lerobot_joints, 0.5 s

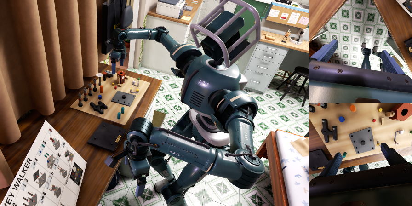R joints 77 92 -70 111 93 -96 59, 346 -463 230, 0 0 -100, -64 -77 0, 99. L joints 106 53 -95 89 99 -98 36, 496 310 292, 0 0 -100, 0 -100 0, 110. Torso joints 374. Base. Camera 672 685 930, -37 -69 -62, -92 37 15
{"right_j1.pos": 76.9, "right_j2.pos": 92.4, "right_j3.pos": -70.0, "right_j4.pos": 111.0, "right_j5.pos": 92.8, "right_j6.pos": -96.1, "right_j7.pos": 58.6, "right_grip.pos": 90, "left_j1.pos": 106.0, "left_j2.pos": 53.4, "left_j3.pos": -94.7, "left_j4.pos": 88.8, "left_j5.pos": 99.4, "left_j6.pos": -98.4, "left_j7.pos": 35.7, "left_grip.pos": 100, "t1.pos": 373.6, "forward.pos": 0.0, "left.pos": 0.0, "turn_left.pos": 0.0}

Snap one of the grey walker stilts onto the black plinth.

{"right_j1.pos": 76.8, "right_j2.pos": 69.9, "right_j3.pos": -75.1, "right_j4.pos": 88.8, "right_j5.pos": 85.6, "right_j6.pos": -92.0, "right_j7.pos": 58.1, "right_grip.pos": 34, "left_j1.pos": 105.9, "left_j2.pos": 53.5, "left_j3.pos": -94.7, "left_j4.pos": 88.8, "left_j5.pos": 99.3, "left_j6.pos": -98.2, "left_j7.pos": 35.7, "left_grip.pos": 100, "t1.pos": 375.3, "forward.pos": 0.0, "left.pos": 0.1, "turn_left.pos": 0.0}
